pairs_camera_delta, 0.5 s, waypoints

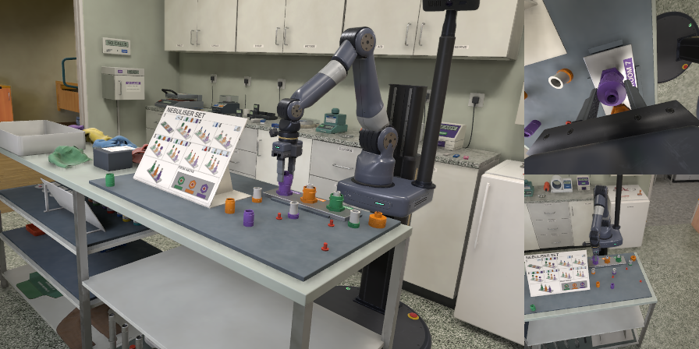R 78 8 1348, -5 97 24, 63 -16 76, 47. Base. Camera 421, 6 -97 -25

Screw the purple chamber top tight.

position x=+0 y=+0 z=-1 rotation rx=-3.4 ry=+58.2 rz=+14.9 grip=-1 | base forward=+0 left=+0 turn_left=+0.0
